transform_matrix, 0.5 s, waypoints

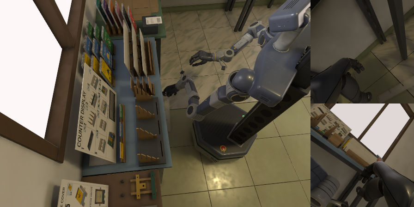R 425 8 750, 56 46 -69, 54 43 72, 16, tips 15 32 124, 24 63 125, 6 62 125, -10 40 66, -21 39 60. L 498 146 458, 0 0 -100, -77 -63 0, 64, tips 15 -7 124, 24 -86 125, 6 -86 125, -10 -40 66, -21 -39 60. Base. Camera 66 843 1750, 32 -37 -87, -78 -63 -1
right matrix: -0.629 0.537 0.562 0.425 0.777 0.432 0.457 0.008 0.003 0.725 -0.689 0.750; gripper: 0.016; thumb: 0.015 0.032 0.124; index: 0.024 0.063 0.125; middle: 0.006 0.062 0.125; ring: -0.010 0.040 0.066; little: -0.021 0.039 0.060
left matrix: 0.632 -0.775 -0.003 0.498 -0.775 -0.632 0.003 0.146 -0.005 0.000 -1.000 0.458; gripper: 0.064; thumb: 0.015 -0.007 0.124; index: 0.024 -0.086 0.125; middle: 0.006 -0.086 0.125; ring: -0.010 -0.040 0.066; little: -0.021 -0.039 0.060
base: 0.000 0.000 0.000

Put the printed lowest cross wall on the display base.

right matrix: -0.629 0.537 0.562 0.426 0.777 0.432 0.457 0.009 0.003 0.724 -0.689 0.630; thumb: 0.015 0.031 0.124
left matrix: 0.633 -0.774 -0.003 0.497 -0.774 -0.633 0.004 0.146 -0.005 0.000 -1.000 0.338; thumb: 0.015 -0.008 0.124; middle: 0.006 -0.087 0.125; ring: -0.010 -0.041 0.066; little: -0.021 -0.040 0.060
